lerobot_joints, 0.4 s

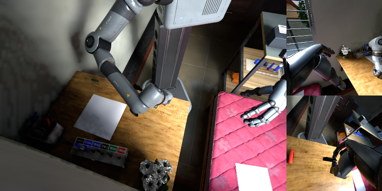R joints 5 52 -22 103 -100 90 83, 355 -211 74, 5 -10 -99, -52 85 -11, 2, tips 17 32 107, 25 56 109, 6 44 69, -13 41 61. L joints 60 74 -80 106 -34 21 151, 522 45 265, -21 -60 -77, -83 52 -18, 96, tips 17 13 122, 29 -106 123, 6 -107 125, -18 -107 121. Torso joints 683. Base. Camera 686 -356 754, -50 10 -86, 21 98 -1
{"right_j1.pos": 4.6, "right_j2.pos": 52.3, "right_j3.pos": -22.0, "right_j4.pos": 103.3, "right_j5.pos": -99.8, "right_j6.pos": 89.6, "right_j7.pos": 82.7, "right_grip.pos": 2, "right_thumb_x.pos": 17.0, "right_thumb_y.pos": 32.1, "right_thumb_z.pos": 107.3, "right_index_x.pos": 24.8, "right_index_y.pos": 56.4, "right_index_z.pos": 108.7, "right_middle_x.pos": 5.6, "right_middle_y.pos": 44.0, "right_middle_z.pos": 68.5, "right_ring_x.pos": -13.3, "right_ring_y.pos": 41.1, "right_ring_z.pos": 60.6, "left_j1.pos": 60.1, "left_j2.pos": 74.4, "left_j3.pos": -79.9, "left_j4.pos": 105.8, "left_j5.pos": -33.6, "left_j6.pos": 20.7, "left_j7.pos": 151.0, "left_grip.pos": 100, "left_thumb_x.pos": 16.9, "left_thumb_y.pos": 12.6, "left_thumb_z.pos": 122.0, "left_index_x.pos": 29.1, "left_index_y.pos": -106.0, "left_index_z.pos": 123.5, "left_middle_x.pos": 5.6, "left_middle_y.pos": -106.9, "left_middle_z.pos": 124.6, "left_ring_x.pos": -18.0, "left_ring_y.pos": -107.0, "left_ring_z.pos": 121.0, "t1.pos": 683.0, "forward.pos": 0.0, "left.pos": 0.0, "turn_left.pos": 0.0}

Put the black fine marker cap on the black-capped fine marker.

{"right_j1.pos": -8.5, "right_j2.pos": 57.6, "right_j3.pos": -4.2, "right_j4.pos": 108.8, "right_j5.pos": -93.5, "right_j6.pos": 80.4, "right_j7.pos": 76.8, "right_grip.pos": 1, "right_thumb_x.pos": 18.1, "right_thumb_y.pos": 36.7, "right_thumb_z.pos": 105.8, "right_index_x.pos": 24.8, "right_index_y.pos": 53.4, "right_index_z.pos": 107.7, "right_middle_x.pos": 5.6, "right_middle_y.pos": 44.0, "right_middle_z.pos": 67.5, "right_ring_x.pos": -13.3, "right_ring_y.pos": 41.6, "right_ring_z.pos": 59.2, "left_j1.pos": 60.3, "left_j2.pos": 74.5, "left_j3.pos": -79.9, "left_j4.pos": 105.9, "left_j5.pos": -33.6, "left_j6.pos": 20.8, "left_j7.pos": 151.3, "left_grip.pos": 100, "left_thumb_x.pos": 16.8, "left_thumb_y.pos": 12.6, "left_thumb_z.pos": 122.0, "left_index_x.pos": 29.1, "left_index_y.pos": -105.9, "left_index_z.pos": 123.5, "left_middle_x.pos": 5.6, "left_middle_y.pos": -106.9, "left_middle_z.pos": 124.6, "left_ring_x.pos": -18.0, "left_ring_y.pos": -107.0, "left_ring_z.pos": 121.0, "t1.pos": 681.8, "forward.pos": 0.0, "left.pos": -0.1, "turn_left.pos": 0.0}
